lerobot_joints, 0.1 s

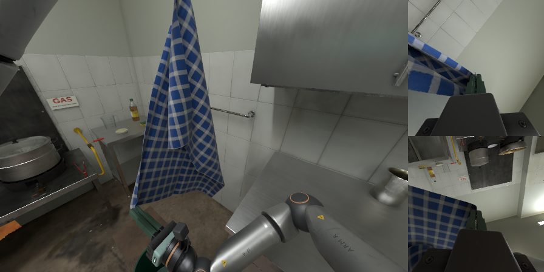R joints 70 13 -112 115 -48 -62 -53, 385 163 1059, 61 78 16, -78 56 26, 2. L joints 125 11 -63 53 65 -51 162, 609 16 1600, 89 -46 4, 30 65 70, 2. Torso joints 381. Head -5 28. Camera 131 -8 1429, 88 -8 -47, -9 -100 0
{"right_j1.pos": 70.0, "right_j2.pos": 12.6, "right_j3.pos": -111.6, "right_j4.pos": 114.6, "right_j5.pos": -48.0, "right_j6.pos": -61.5, "right_j7.pos": -53.4, "right_grip.pos": 2, "left_j1.pos": 125.3, "left_j2.pos": 11.2, "left_j3.pos": -62.8, "left_j4.pos": 53.3, "left_j5.pos": 64.6, "left_j6.pos": -50.8, "left_j7.pos": 161.8, "left_grip.pos": 2, "t1.pos": 380.5, "pan.pos": -4.9, "tilt.pos": 28.0}

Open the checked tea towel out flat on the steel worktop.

{"right_j1.pos": 70.0, "right_j2.pos": 12.6, "right_j3.pos": -111.7, "right_j4.pos": 114.6, "right_j5.pos": -47.9, "right_j6.pos": -61.3, "right_j7.pos": -53.2, "right_grip.pos": 0, "left_j1.pos": 125.3, "left_j2.pos": 11.2, "left_j3.pos": -62.8, "left_j4.pos": 53.2, "left_j5.pos": 64.4, "left_j6.pos": -50.5, "left_j7.pos": 162.0, "left_grip.pos": 0, "t1.pos": 380.5, "pan.pos": -5.0, "tilt.pos": 28.0}
